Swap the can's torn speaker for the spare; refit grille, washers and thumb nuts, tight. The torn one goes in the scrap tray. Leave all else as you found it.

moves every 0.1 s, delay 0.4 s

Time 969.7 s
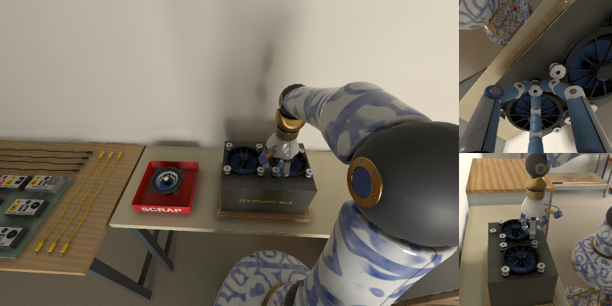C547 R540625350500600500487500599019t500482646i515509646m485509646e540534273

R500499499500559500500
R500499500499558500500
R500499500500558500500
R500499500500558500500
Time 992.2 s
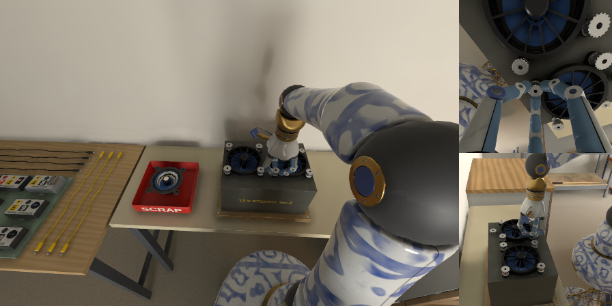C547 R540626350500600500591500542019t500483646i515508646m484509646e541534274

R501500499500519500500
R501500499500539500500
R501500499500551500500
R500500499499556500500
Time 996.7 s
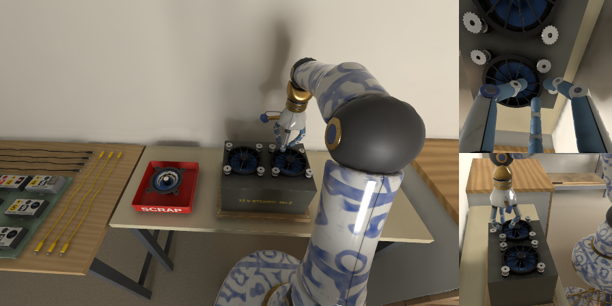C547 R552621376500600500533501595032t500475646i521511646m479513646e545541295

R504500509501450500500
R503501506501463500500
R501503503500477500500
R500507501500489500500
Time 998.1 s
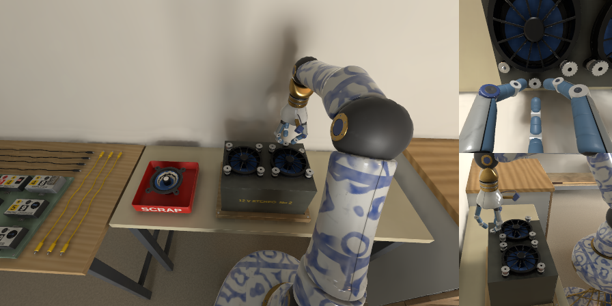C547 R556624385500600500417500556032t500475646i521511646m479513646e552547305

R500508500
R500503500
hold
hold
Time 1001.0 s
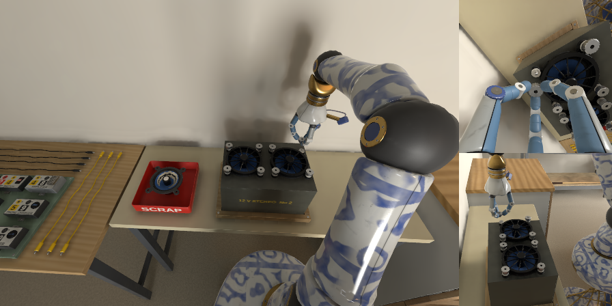C547 R567618377500600500415500447019t500483646i515509646m484509646e560544297

hold
hold
R500506500
R500512499
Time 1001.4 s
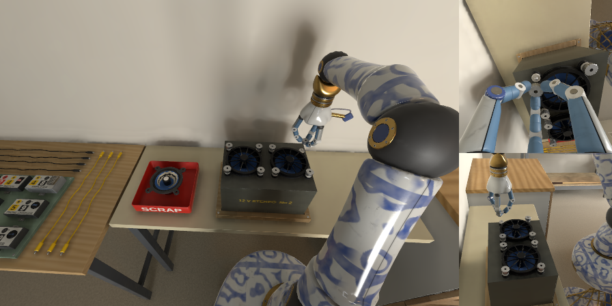C547 R569618376500600500428500431019t500483646i515509646m484509646e561544296

R500515499
R501513500
R500510500
R500506500
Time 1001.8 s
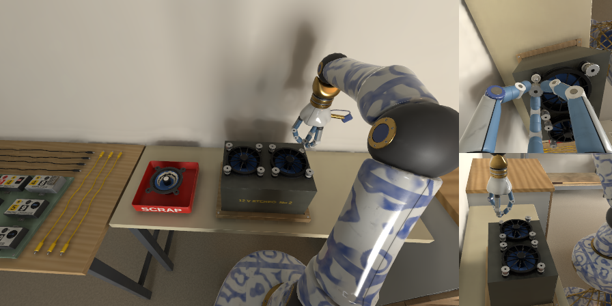C547 R569620376500600500428500431019t500483646i515509646m484509646e561544296

R500503499500501500500
R500502500500503500500
R500501500500511500500
R500501500500521500500
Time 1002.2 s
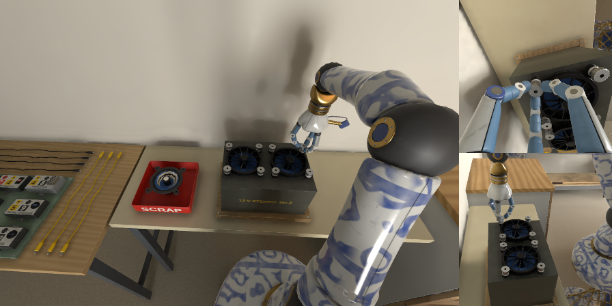C547 R569625376500600500428500431019t500483646i515509646m484509646e561544297

R500501500500537500500
R500501500500550500500
R500501500500556500500
R500501500500557500500
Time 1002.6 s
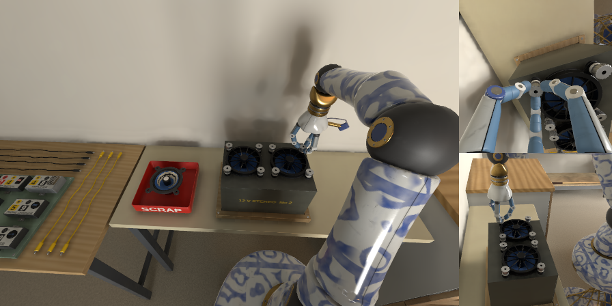C547 R569625376500600500420500440019t500483646i515509646m485509646e561544297

R500501500500558500500
R500500500500558501500
R500500500500557501500
R500500500499557501500
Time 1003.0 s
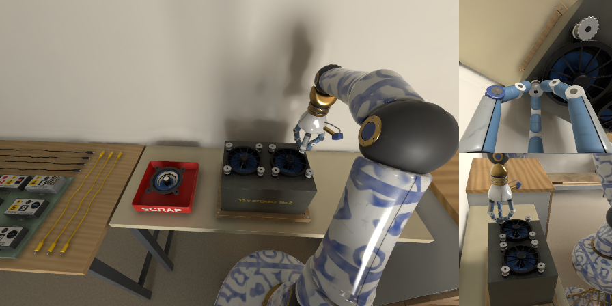C547 R569625376500600500400500507019t500483646i516509646m485509646e558544297

R500500500499557500500
R500500500500558500500
R500500500500557500500
R500500500500557500500
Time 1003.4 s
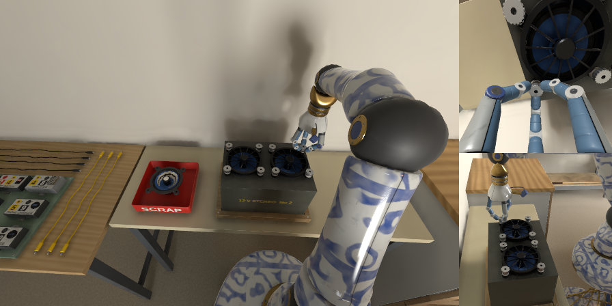C547 R569625376500600500438500579019t500483646i516509646m485509646e555543298

R500500500500558500500
R500500500500558500500
R500500500500558500500
R500500500500557500500m510492494
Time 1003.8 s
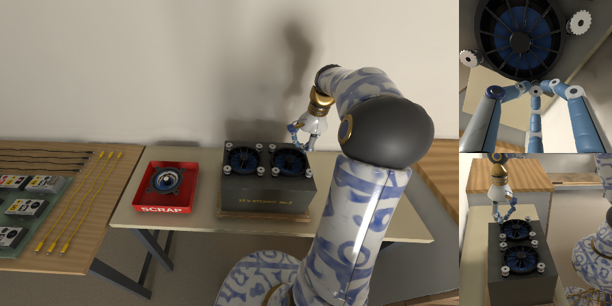C547 R569625376500600500507500600019t500483646i516509646m485509646e551543299

R500500500500557500500
R501500500500557500500
R501500500500557500500
R500500500500558500500
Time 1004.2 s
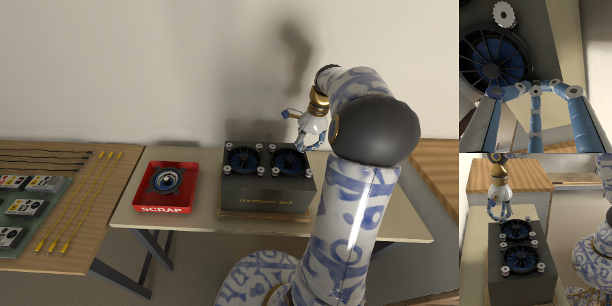C547 R569625376500600500585500553019t500483646i516509646m485509646e548543299

R500500500500558500500
R500500500500557500500
R501500500500557500500
R501500500500556500500
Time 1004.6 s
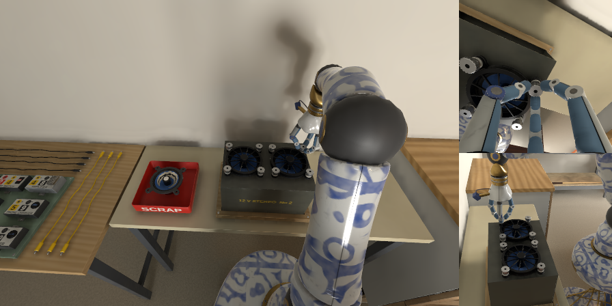C547 R569625376500600500596500472019t500483646i516508646m485508646e545544300

R500500500500551500500
R500500500500542500500
R500499500500525500500
hold
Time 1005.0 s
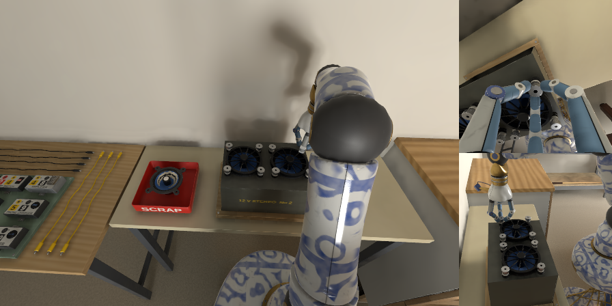C547 R569625376500600500544500410019t500483646i515509646m485508646e542544301

hold
hold
Rt500505498i494497497m506496497
R500498499500498500500t500499500i500499500m501500500
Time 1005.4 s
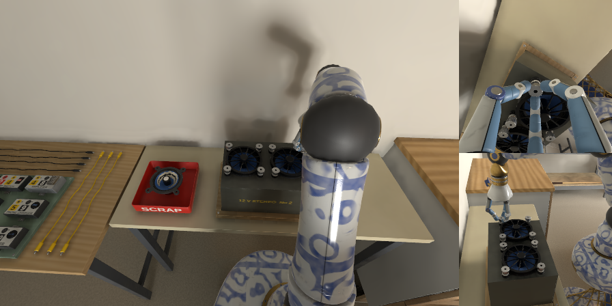C547 R569625376500600500495500400019t500483646i515509646m484508646e539545302

R500498499500490500500i501500500m499500500
R500498500500480500500t500499500i501501500m499501500
R500498500500464500500t500499500i502501500m498501500
R500499500500450500500t500498500m498502500
R500499500500443500500t500498499
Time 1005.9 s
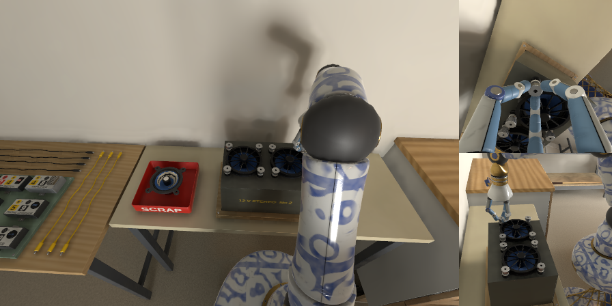C547 R569625376500600500498500400021t500481647i516509646m484509646e539544302

R500499500500442500500
R500500500500442500500t500498500i501501500
R501500499501443500500
R501500500501443500500i501501500
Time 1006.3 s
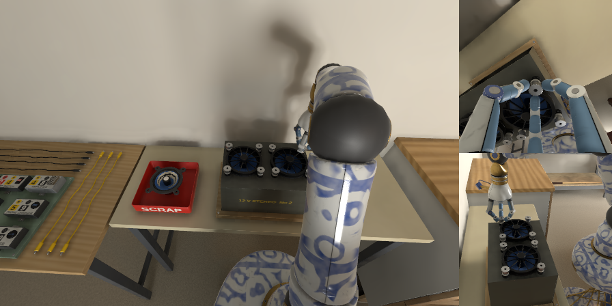C547 R569625376500600500544500410025t500480647i518510646m482510646e541544301

R500500500500442500500m499501500
R500500500500442500500
R500499500500442500500
R500499500500442500500
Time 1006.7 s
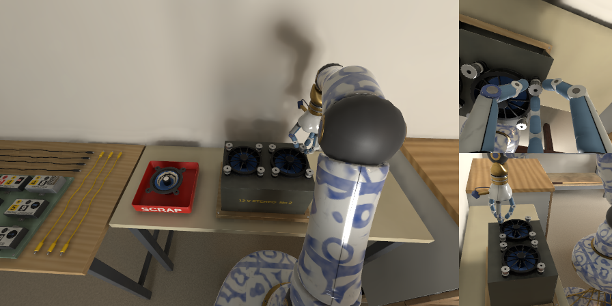C547 R569625376500600500599500483028t500477646i519511646m481511646e545543300

R500500500500442500500
R500500500500442500500
R500500500501442500500
R500500500501443500500
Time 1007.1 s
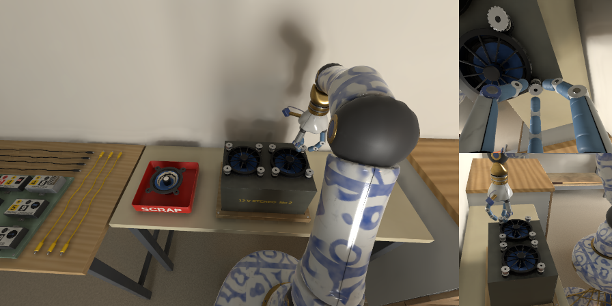C547 R569625376500600500578500563029t500477647i519511646m480512646e548543299

R500500499500443500500
R500500499500442499500
R500500500500442499500
R500499500500442500500
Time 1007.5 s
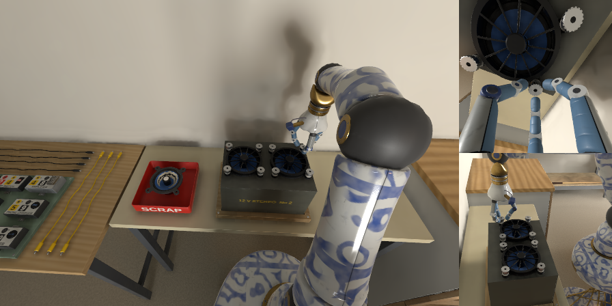C547 R569625376500600500504500600029t500477647i519511646m480512646e551543298

R500500500500442500500
R500500500500442500500
R500500500500443500500
R500500500500442500500
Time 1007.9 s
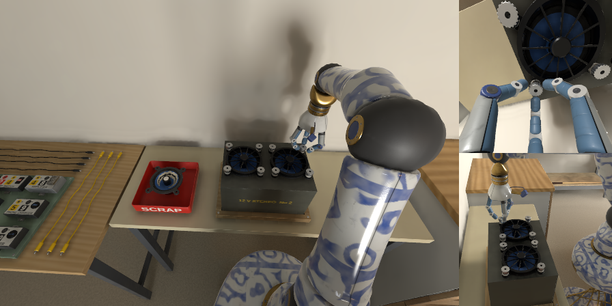C547 R569625376500600500428500570029t500477647i519511646m480512646e554543298

R500500500500443499500
R500499500500449499500
R500500500500458500500
R501500500500476500500
